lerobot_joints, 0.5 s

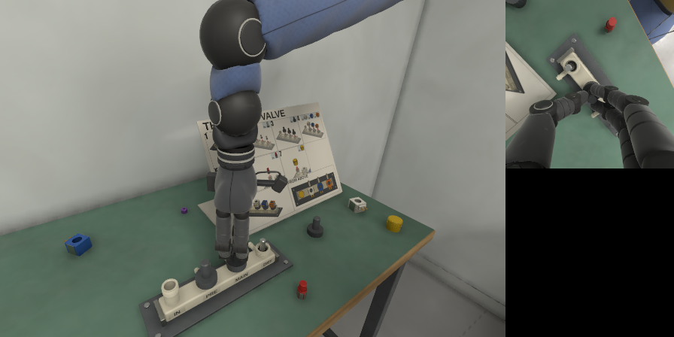R joints 98 31 -112 111 -71 -1 43, 685 -106 84, 0 0 -100, -60 80 0, 2, tips 0 -13 176, 15 11 177, -15 12 178. Torso joints 785. Base. Camera 412 152 439, 60 -66 -45, -73 -68 2
{"j1.pos": 97.6, "j2.pos": 30.5, "j3.pos": -111.7, "j4.pos": 111.2, "j5.pos": -71.3, "j6.pos": -0.5, "j7.pos": 42.7, "grip.pos": 1, "thumb_x.pos": 0.0, "thumb_y.pos": -12.7, "thumb_z.pos": 176.2, "index_x.pos": 15.2, "index_y.pos": 10.5, "index_z.pos": 176.9, "middle_x.pos": -15.2, "middle_y.pos": 12.2, "middle_z.pos": 178.1, "t1.pos": 785.4, "forward.pos": 0.0, "left.pos": 0.0, "turn_left.pos": 0.0}

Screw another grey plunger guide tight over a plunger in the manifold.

{"j1.pos": 94.8, "j2.pos": 31.7, "j3.pos": -107.1, "j4.pos": 111.9, "j5.pos": -75.2, "j6.pos": -2.2, "j7.pos": 97.2, "grip.pos": 0, "thumb_x.pos": 0.0, "thumb_y.pos": 0.0, "thumb_z.pos": 170.6, "index_x.pos": 15.2, "index_y.pos": 5.6, "index_z.pos": 174.9, "middle_x.pos": -15.2, "middle_y.pos": 0.2, "middle_z.pos": 173.3, "t1.pos": 782.6, "forward.pos": 0.0, "left.pos": 0.0, "turn_left.pos": 0.0}
